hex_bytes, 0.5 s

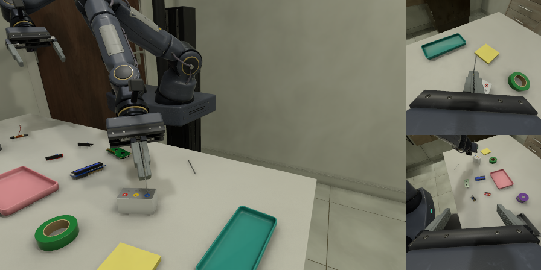R -514 66 806, 56 68 -48, -68 5 -73, 110. L -113 242 401, 28 63 -72, -93 0 -36, 1. Camera 322, 0 38 93, 100 0 0

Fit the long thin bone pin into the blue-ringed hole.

80080080080080080000078C80C863800800800FFF
